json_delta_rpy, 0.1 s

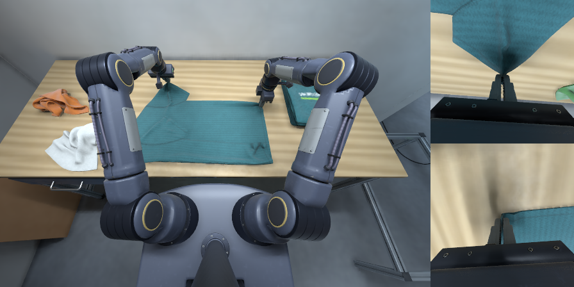R 601 -236 833, 4 0 -100, -100 0 -4, 4. L 728 253 876, 44 0 -90, 0 100 0, 4. Base. Head 0 63. Camera 38 0 1492, 45 0 -89, 0 -100 0

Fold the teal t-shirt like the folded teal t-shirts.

{"right": {"position": {"x": -3.1, "y": 0.8, "z": 3.6}, "rotation": {"roll": 0.0, "pitch": -1.0, "yaw": 0.0}, "grip": 0.00}, "left": {"position": {"x": -6.7, "y": -0.6, "z": 10.1}, "rotation": {"roll": 0.0, "pitch": -1.6, "yaw": 0.0}, "grip": 0.06}}
